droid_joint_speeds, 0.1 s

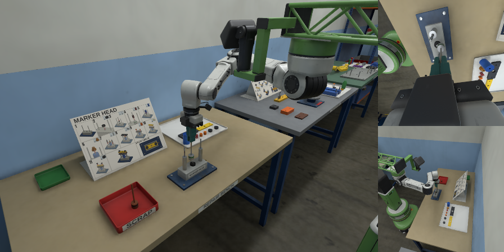R joints 12 94 -102 133 84 -78 23, 622 287 989, 0 0 -100, 99 15 0, 5. Torso joints 464. Base. Camera -83 773 1484, 74 -50 -45, -56 -83 0

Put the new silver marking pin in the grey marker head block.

[0.00, -0.02, -0.03, 0.05, -0.04, 0.00, 0.05, 1.00, 0.010, 0.000, 0.000, 0.00]
